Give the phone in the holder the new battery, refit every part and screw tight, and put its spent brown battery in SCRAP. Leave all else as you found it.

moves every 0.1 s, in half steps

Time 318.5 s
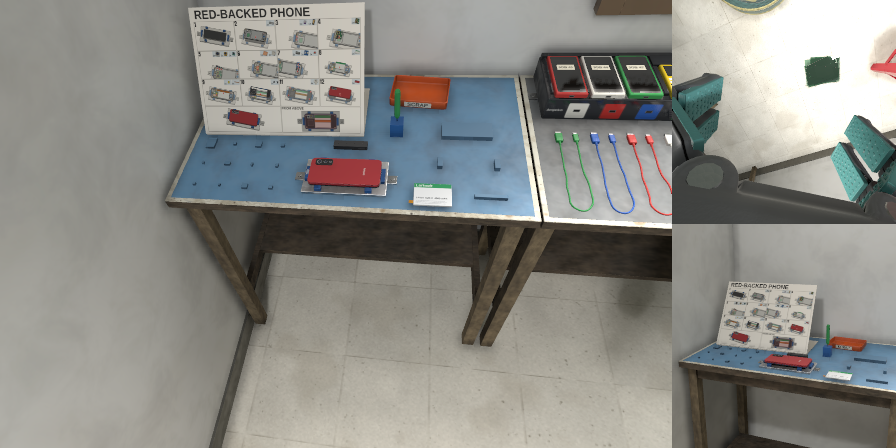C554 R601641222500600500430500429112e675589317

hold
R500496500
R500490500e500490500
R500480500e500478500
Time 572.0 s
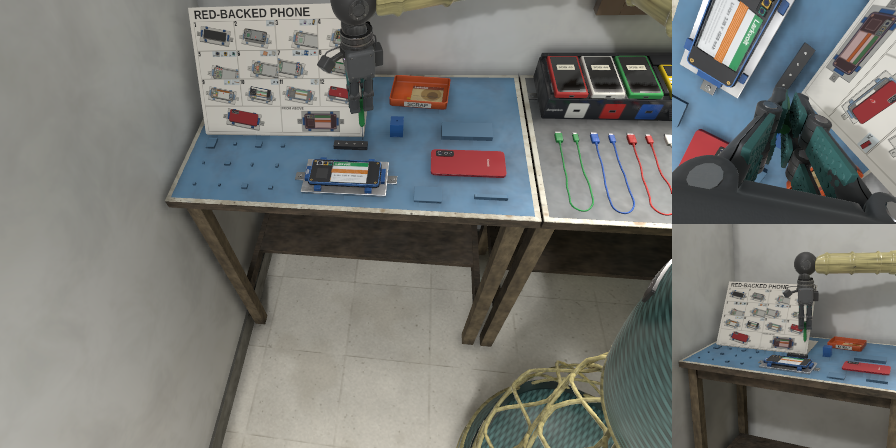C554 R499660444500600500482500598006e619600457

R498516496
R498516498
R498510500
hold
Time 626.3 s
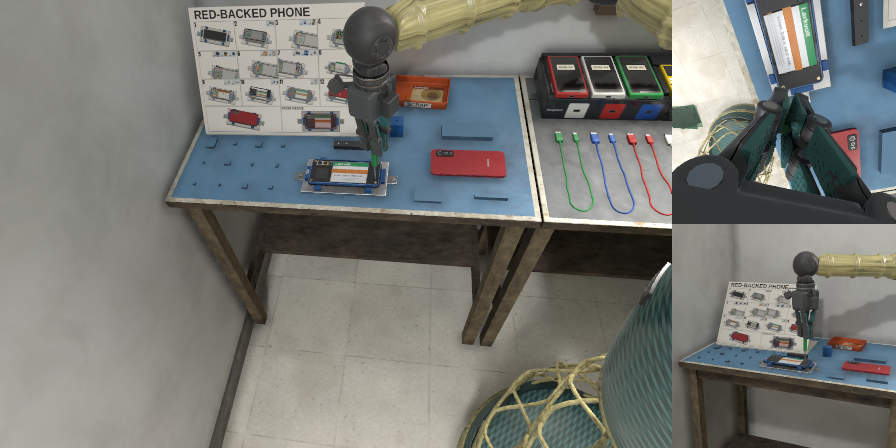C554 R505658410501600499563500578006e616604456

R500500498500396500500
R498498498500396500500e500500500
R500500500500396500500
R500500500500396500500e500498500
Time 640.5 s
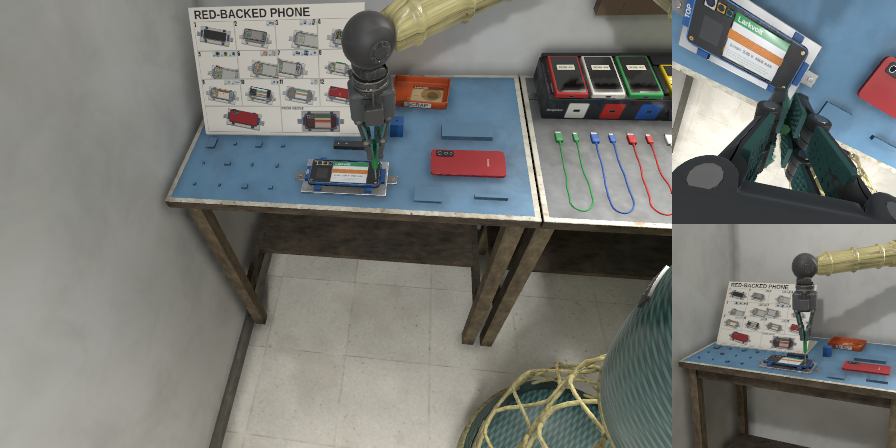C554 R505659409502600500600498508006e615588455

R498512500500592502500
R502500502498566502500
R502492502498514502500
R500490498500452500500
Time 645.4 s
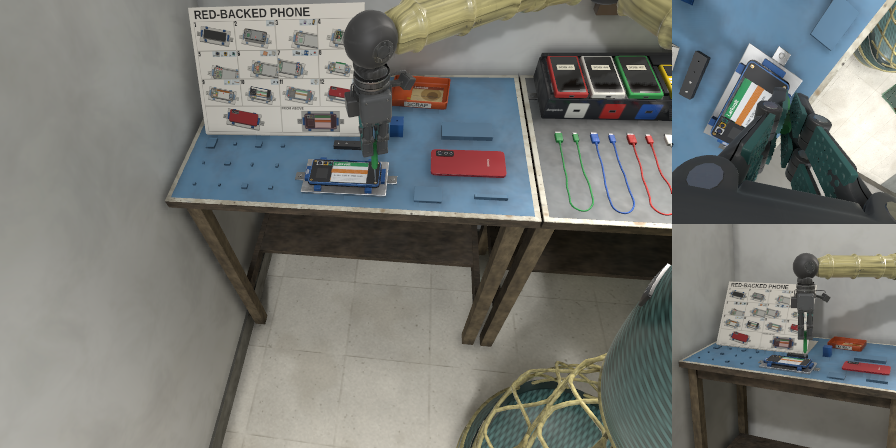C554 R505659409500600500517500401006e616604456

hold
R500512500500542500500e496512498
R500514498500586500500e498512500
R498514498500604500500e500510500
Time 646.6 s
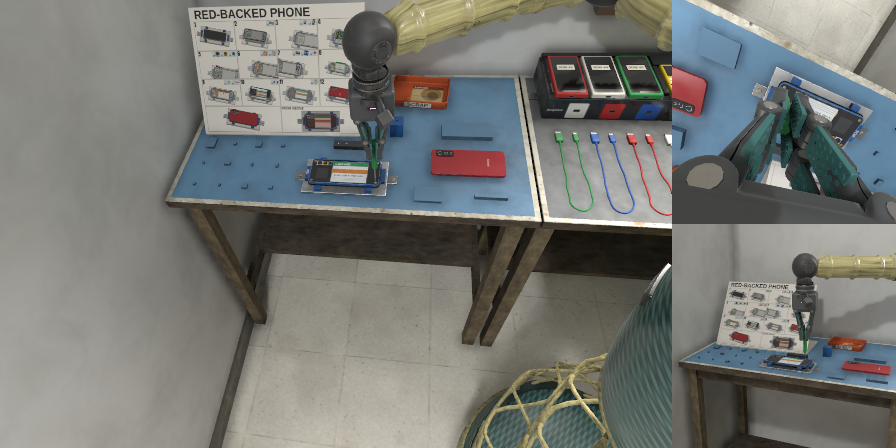C554 R505659409501600500401501510006e615605456

R500514500500606502500e504514500
R500514500500606502500e504514500
R500514500500606502500e502508500
R498514500500604502500e502510500
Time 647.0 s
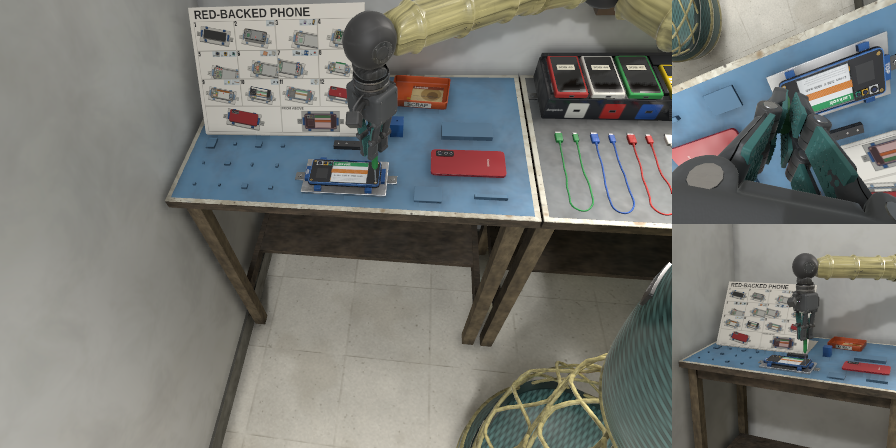C554 R505659409501600500436501577006e616606456

R498514500500606502500e502510500
R498514500500606502500e502506500
R500514500500606502500e502506500
R500514500500606502500e504512500
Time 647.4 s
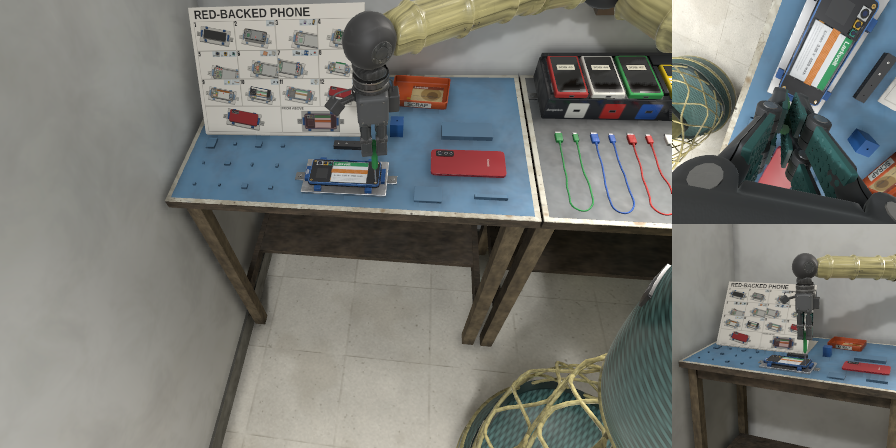C554 R505659409501600500508500600006e616606456

R500514502500606502500e504514500
R500514500500606500500e502510500
R498514500500606500500e500508500
R500514500502606500500e502510500
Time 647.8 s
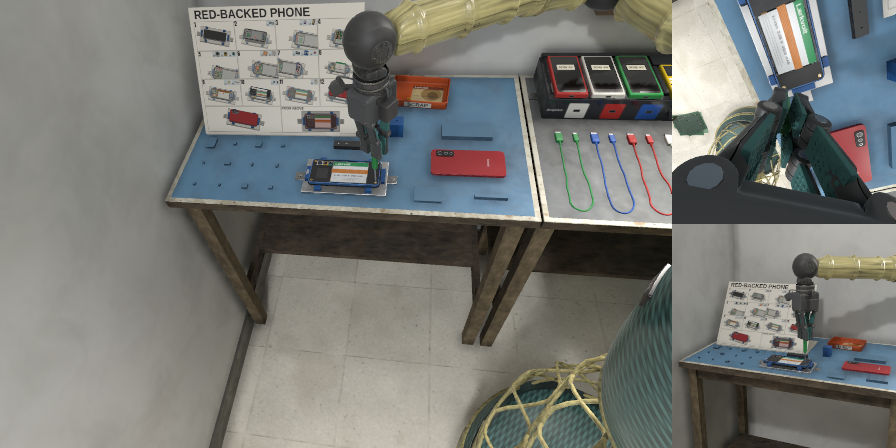C554 R505659409501600500575499566006e616607456

R500514500500606500500
R500514502500606502500
R500514500500604500500e502512500
R500514500500604500500e502514500
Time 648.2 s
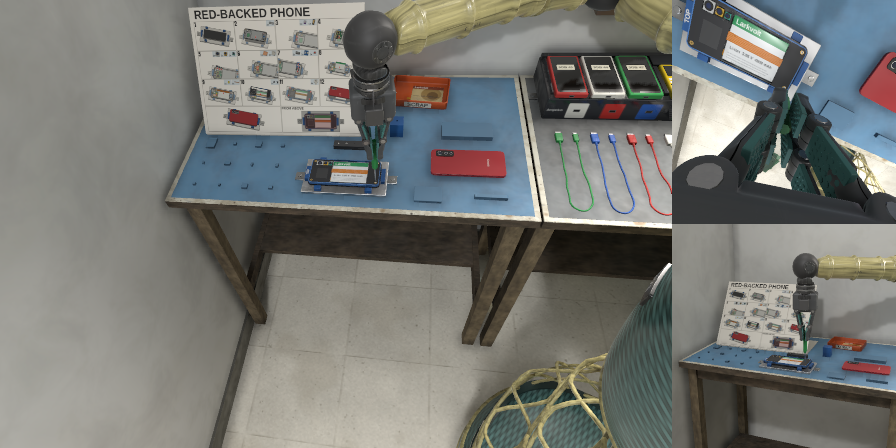C554 R505659409501600500600499495006e616607456

R500508500500586500500e502508500
R500498500500546500500
R500490500500496500500
R500490500500444500500
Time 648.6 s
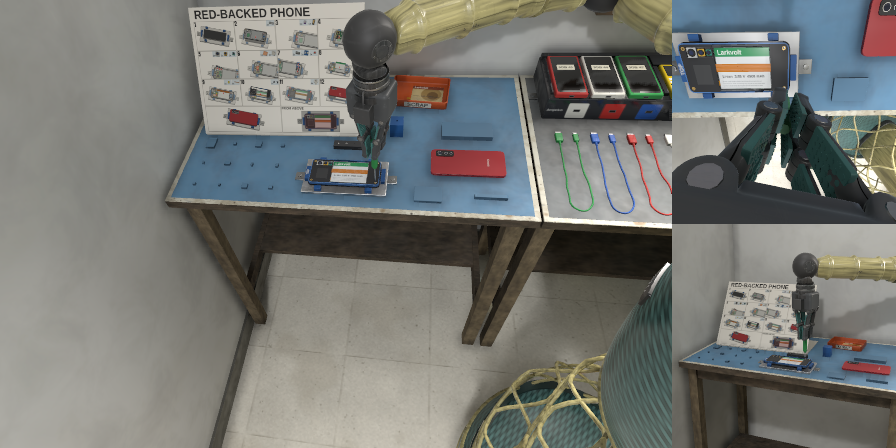C554 R505659409501600500592499461006e616607456

R500494500500410500500e500498500
R500498500500400500500
R500500500500398500500
R500500500500398500500e500500500
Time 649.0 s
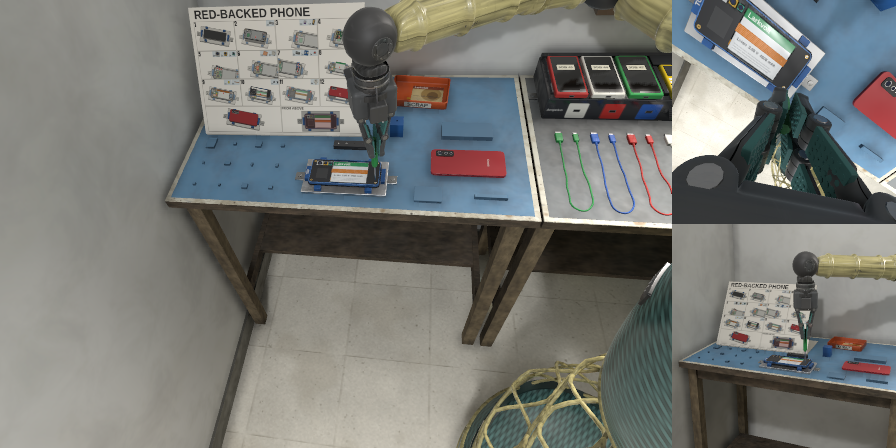C554 R505658410501600500595499530006e616606456

R500498498500398500500
R500500498500396500500e500500500
R500500500500396500500
R500500500498396498500e500504500
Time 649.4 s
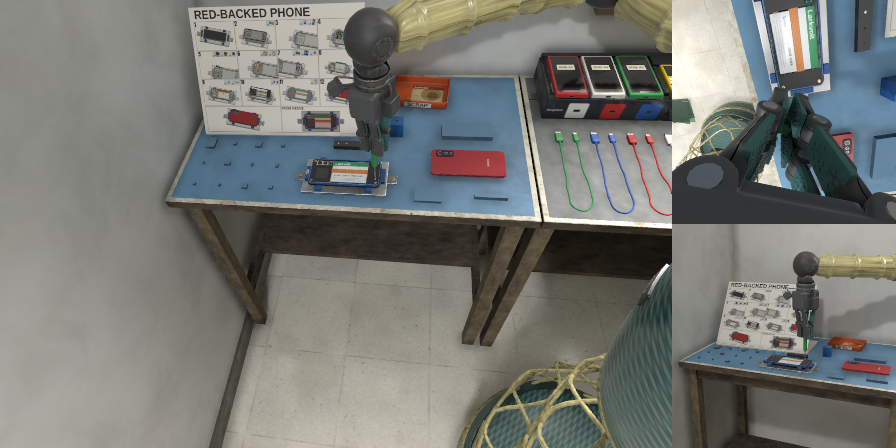C554 R505658409500600500548500588006e616606456

R500498500498398498500
R500502498500398500500
R500500500500396502500e502502500
R500498500500396500500
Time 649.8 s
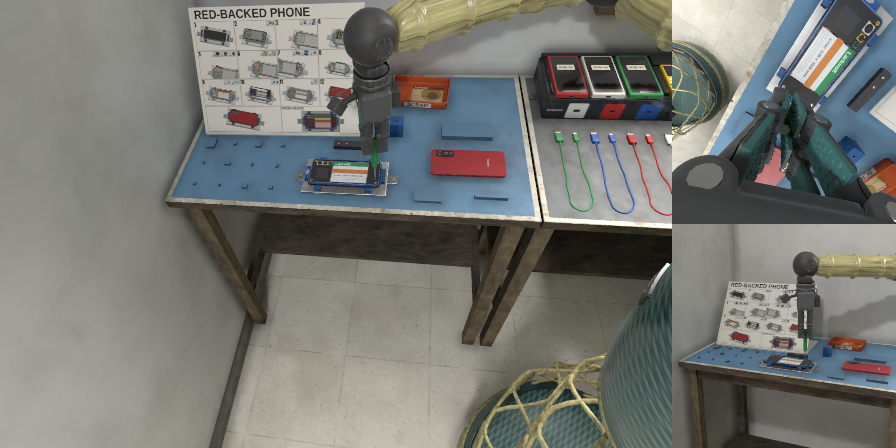C554 R505658409500600500474500597006e616606456

R500500500500398500500e500500500
R498500498500398500500
R500500498500396500500e500500500
R500498498500398500500
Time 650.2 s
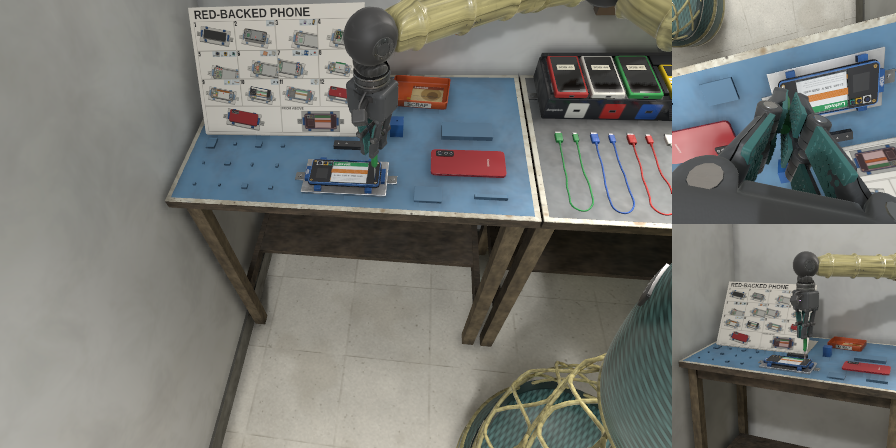C554 R505658409500600500415500552006e616605456

R500500500498396498500e500506500
R500500500500396498500
R500498498500398500500
R500492498500398500500e500498500
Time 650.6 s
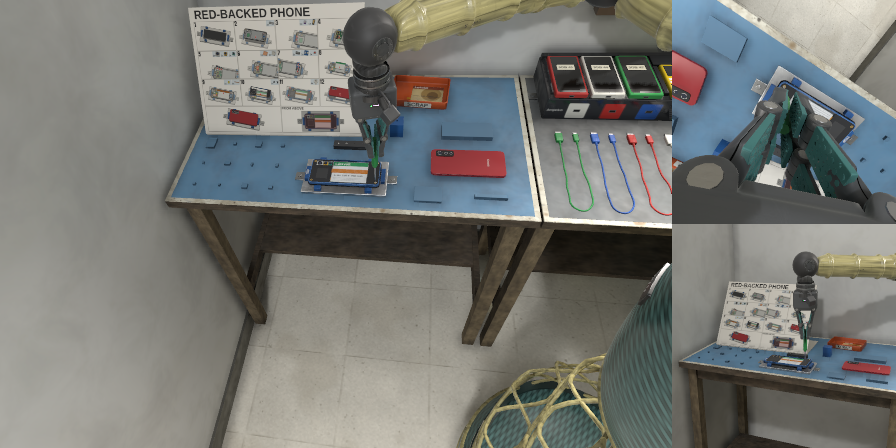C554 R505658409501600500401501488006e616605456

R500490500500396500500
R500494500500396500500
R500492500500410500500e500500500
R500496498500448500500e500506500
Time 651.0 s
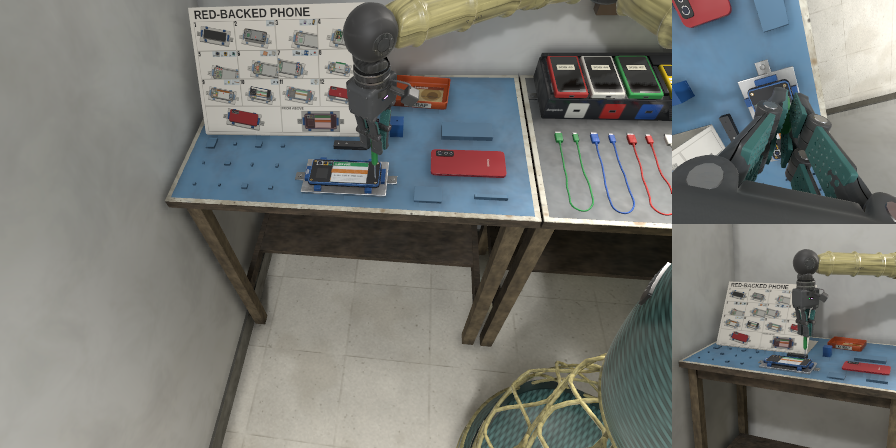C554 R505656410500600500442500419006e616604456

hold
hold
hold
R498510498
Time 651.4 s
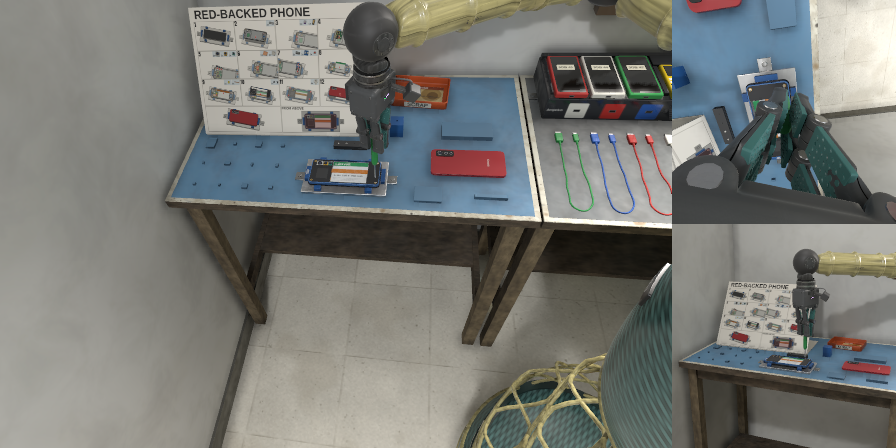C554 R505656409500600500448500415006e616605456

R498520498
R498524500
R500520500500506500500
R500514500500542500500
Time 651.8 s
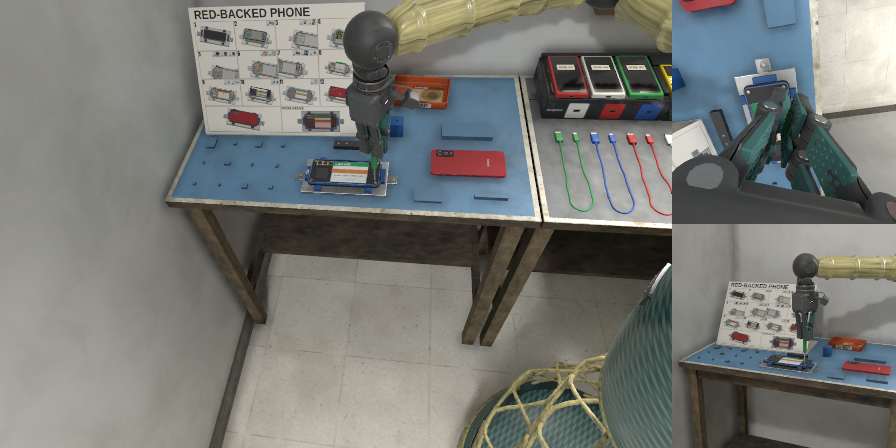C554 R505659409500600500443500418006e616606456

R500514500500580500500e502512500
R500514500498598500500e502512500
R500514500498602500500e502512500
R500514498500604500500e500508500
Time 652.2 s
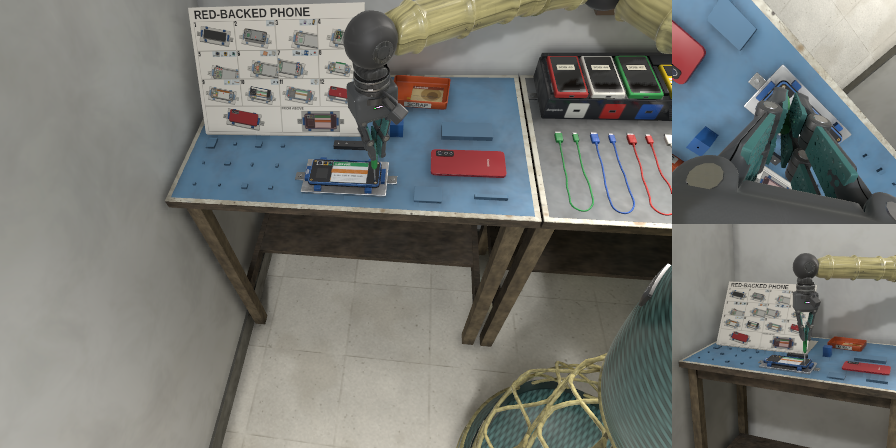C554 R505659409500600500403500475006e616607456

R500514498500604500500e502510500
R500514500498604500500e502508500
R500514500498604500500e502510500
R500514498498604500500e502512500
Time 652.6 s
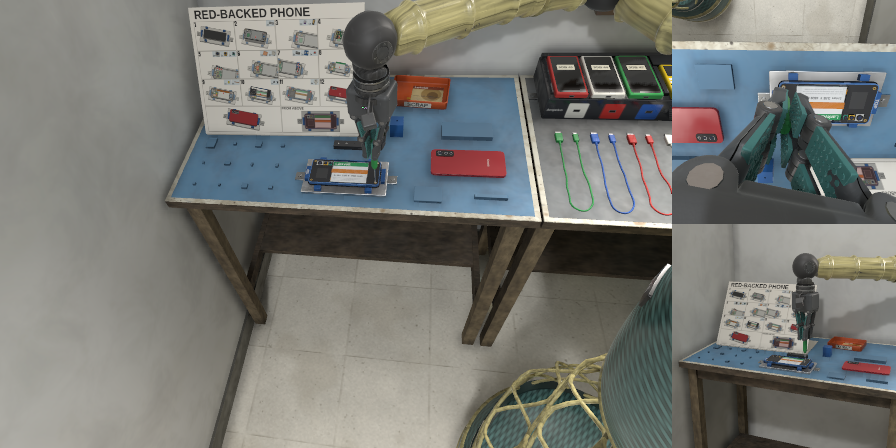C554 R505659409501600500408501540006e616607456

R500514498500604500500e502510500
R500514500500604500500e502510500
R500514500498604502500e504512500
R500514500500604502500e502508500
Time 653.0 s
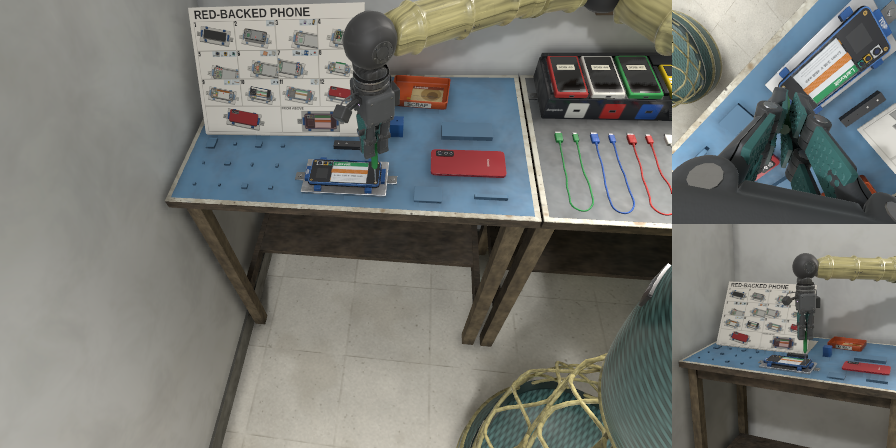C554 R505659409501600500470500595006e616608456

R498514498500604500500e500506500
R498514498500604500500e502512500
R498514500500604502500e504514500
R500514500500604502500e504514500
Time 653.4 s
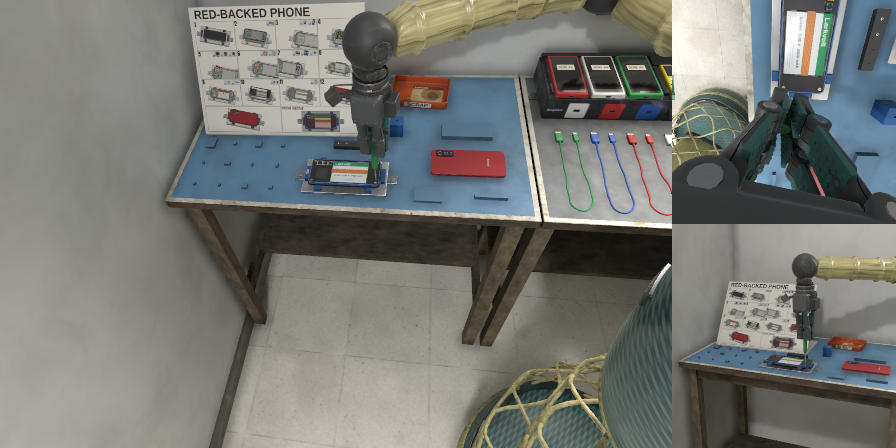C554 R505659409501600501536499593006e615608456

R500514500500604502500
R498514500500604502500
R498514500500604502500e504512500
R498514500500604502500e504516500
